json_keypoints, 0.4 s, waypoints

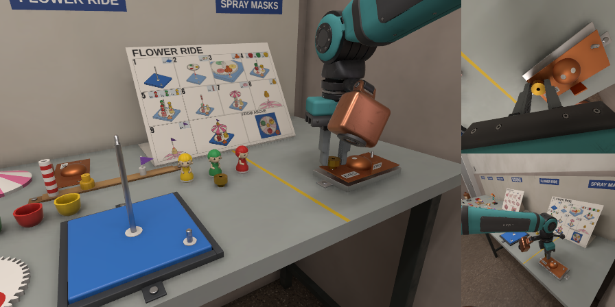R 738 -121 44, 0 0 -100, -37 -93 0, 26. Camera 347 283 263, 85 -39 -36, -43 -90 -3
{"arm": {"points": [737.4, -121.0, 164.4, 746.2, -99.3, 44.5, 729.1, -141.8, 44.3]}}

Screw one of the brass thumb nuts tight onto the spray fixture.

{"arm": {"points": [737.5, -120.8, 164.3, 745.6, -114.0, 44.3, 730.0, -126.9, 44.2]}}
